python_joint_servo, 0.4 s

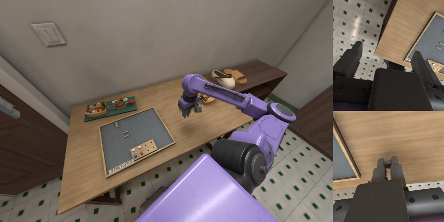R joints 134 102 52 130 -50 -123 84, 357 -391 101, 1 1 -100, -19 -98 -1, 12. L joints 142 9 18 57 16 -108 43, 600 240 317, 0 0 -100, 0 -100 0, 94. Torso joints 640. Base. Head -39 49. Camera 111 -50 593, 51 -41 -75, -63 -78 0
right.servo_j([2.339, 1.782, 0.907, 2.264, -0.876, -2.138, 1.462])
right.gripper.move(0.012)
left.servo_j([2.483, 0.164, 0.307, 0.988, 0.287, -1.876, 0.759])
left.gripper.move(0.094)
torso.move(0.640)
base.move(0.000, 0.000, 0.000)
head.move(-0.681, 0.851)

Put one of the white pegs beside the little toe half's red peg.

right.servo_j([2.290, 1.868, 1.027, 1.910, -0.911, -2.222, 1.658])
right.gripper.move(0.000)
head.move(-0.680, 0.851)
